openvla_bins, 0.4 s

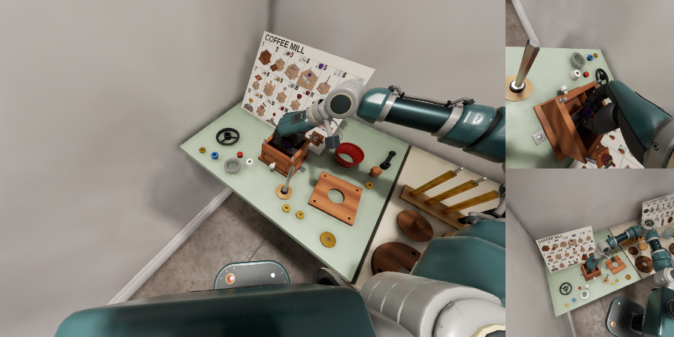R 115 -82 567, 6 38 92, -98 -13 12, 15, tips 14 31 124, 24 61 125, 6 62 125, -10 43 57, -22 41 52. Base. Camera 519, 0 -54 -84

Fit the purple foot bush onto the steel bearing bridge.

128 124 122 128 128 128 56 128 124 129 128 131 128 128 132 128 128 128 128 128 128 128 128 128 128
